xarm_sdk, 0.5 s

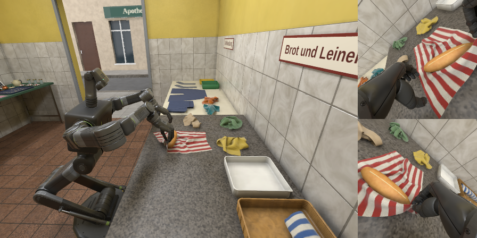R 509 -111 74, 0 1 -100, 100 -3 0, 0, tips 14 40 125, 21 50 125, 3 49 125, -13 47 122, -28 49 110. L 475 106 76, 0 0 -100, -100 -1 0, 62, tips 14 -8 124, 21 -85 125, 4 -85 126, -13 -85 122, -27 -87 109. Base. Camera 564 -1005 604, 1 91 -41, 100 -3 -3
right.set_servo_cartesian([508.8, -111.1, 74.5, 179.8, -0.4, 88.3])
right.set_gripper_position(0)
right.move_thumb(14.3, 39.5, 124.6)
right.move_index(21.3, 49.7, 125.4)
right.move_middle(3.3, 48.8, 125.1)
right.move_ring(-12.7, 47.1, 122.0)
right.move_little(-27.7, 48.8, 109.6)
left.set_servo_cartesian([474.7, 106.0, 76.3, -180.0, 0.0, -89.3])
left.set_gripper_position(546)
left.move_thumb(14.1, -8.1, 124.0)
left.move_index(21.4, -84.6, 125.4)
left.move_middle(3.9, -84.8, 125.7)
left.move_ring(-12.6, -84.9, 121.6)
left.move_little(-27.4, -87.0, 109.4)
base.move(0.0, 0.0, 0.0)

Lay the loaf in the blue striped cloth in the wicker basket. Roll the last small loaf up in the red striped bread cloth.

right.set_servo_cartesian([508.8, -111.2, 74.4, 179.8, -0.3, 88.2])
right.move_thumb(20.0, 75.7, 105.4)
right.move_index(18.6, 28.5, 114.4)
right.move_middle(4.8, 39.5, 119.8)
right.move_ring(-12.6, 47.0, 122.0)
right.move_little(-27.6, 49.1, 109.6)
left.set_servo_cartesian([451.8, 99.5, 56.8, -180.0, 0.0, -87.6])
left.set_gripper_position(533)
left.move_thumb(14.6, -8.6, 124.5)
left.move_index(21.3, -85.4, 125.5)
left.move_middle(3.9, -83.9, 125.7)
left.move_ring(-12.8, -85.3, 121.5)
left.move_little(-27.3, -87.3, 109.3)
base.move(0.0, -0.1, 0.0)
